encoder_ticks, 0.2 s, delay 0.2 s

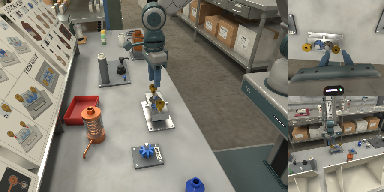R joints -2 30 -7 98 4 53 161, 577 -32 918, -1 0 -100, 21 -98 0, 42. Torso joints 463. Base. Camera 681 594 1296, -8 -81 -57, -99 13 -4
2025,2385,1965,3167,2095,2647,3878,42,463,0,0,2048

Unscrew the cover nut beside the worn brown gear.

2033,2410,1976,3168,2092,2620,3830,42,463,0,0,2048
